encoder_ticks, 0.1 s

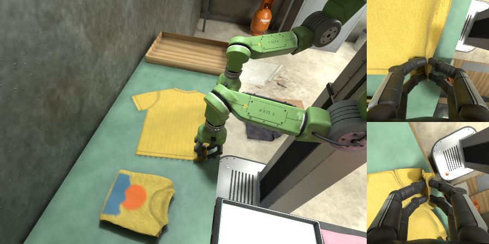R joints -30 -55 71 70 147 104 20, 294 -75 844, 0 0 -100, -92 38 0, 0, tips 18 -8 145, 18 8 144, -18 7 144, -18 -8 144. L joints -4 -43 48 86 35 -110 49, 318 181 827, 0 0 -100, -99 -16 0, 0, tips 18 7 145, 18 -9 144, -18 -9 145, -18 8 145. Torso joints 813. Base. Camera 343 601 1455, 11 -64 -76, -97 -25 7
1705,1425,2853,2850,3720,3236,2274,0,18,-8,145,18,8,144,-18,7,144,-18,-8,144,1999,1555,2589,3030,2451,795,2608,0,18,7,145,18,-9,144,-18,-9,145,-18,8,145,813,0,0,2048

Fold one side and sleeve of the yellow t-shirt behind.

1705,1423,2856,2851,3718,3239,2272,0,18,13,133,18,-20,127,-18,-21,127,-18,20,127,1999,1554,2588,3030,2451,796,2608,0,18,-14,133,18,20,127,-18,21,127,-18,-21,127,813,0,0,2048
